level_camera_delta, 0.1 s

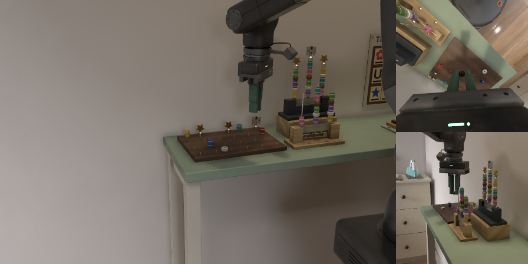R 144 311 1095, -1 100 0, -48 -1 -88, 14. Camera 1262, 0 33 95, 100 1 0

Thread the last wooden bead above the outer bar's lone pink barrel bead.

R538473503501527499496
